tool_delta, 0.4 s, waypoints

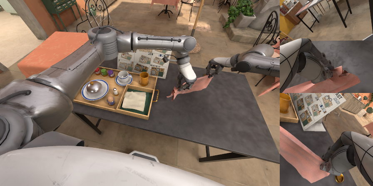R 429 482 481, 0 100 1, -46 -1 89, 0, tips 17 41 135, 25 54 136, 8 51 135, -11 47 60. L 235 488 380, 0 100 0, -54 0 84, 0, tips 17 -40 135, 27 -53 135, 3 -50 135, -11 -46 60. Base. Head 14 54. Camera 1476, 0 82 58, 100 0 0

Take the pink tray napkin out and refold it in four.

R503503504500500502501t503527489i497487494m498488493r500500500 L504508502500500502500t502478491i496511495m503507495r500500500 B500500500
